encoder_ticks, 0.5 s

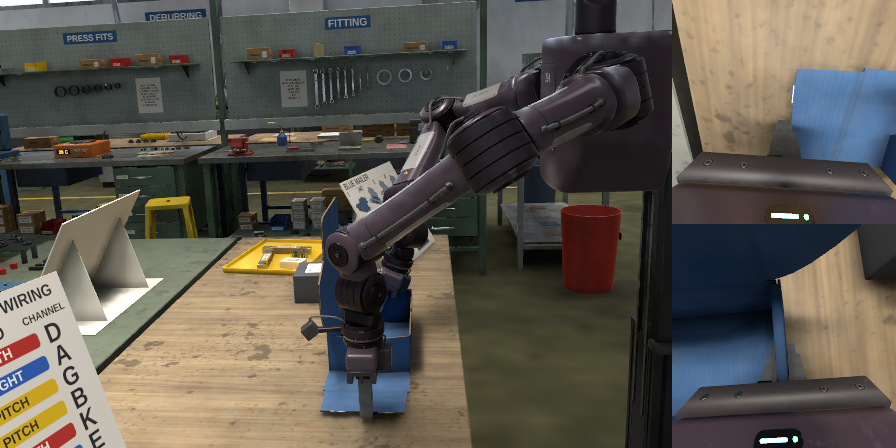R joints 74 34 -116 97 -42 -37 144, 486 -128 21, 40 0 -92, 1 -100 0, 9. L joints 77 50 -113 85 -56 -6 126, 465 305 18, 0 0 -100, 1 -100 0, 0. Torso joints 898. Base. Camera 349 1326 575, 14 -96 -23, -99 -14 -5
2893,2434,727,3151,1568,1628,3681,9,2920,2617,764,3017,1406,1980,3478,0,898,0,0,2048

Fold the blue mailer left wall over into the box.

2888,2435,716,3152,1598,1610,3670,2,2968,2629,802,3093,1326,1973,3534,0,897,0,0,2048
